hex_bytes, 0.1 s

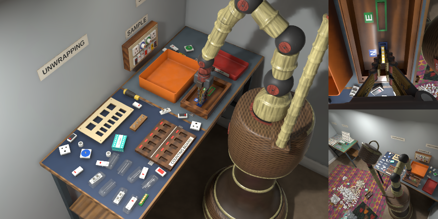R 201 1433 1346, 0 100 0, 83 0 -56, 8. Base. Camera 1474, 0 75 66, 100 0 0

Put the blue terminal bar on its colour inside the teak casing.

7FF7FF80E800800800FFF800800800
